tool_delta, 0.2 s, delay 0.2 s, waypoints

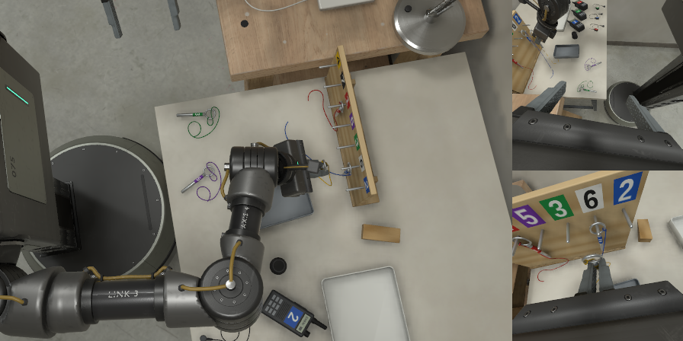R 148 1223 233, 70 70 12, 18 -1 -98, 7. L -210 1060 487, 16 68 -72, -99 16 -7, 110. Camera 2141, 0 98 18, 100 0 0

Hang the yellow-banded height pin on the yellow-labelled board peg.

R500356500501500500493 L500500500500500500500
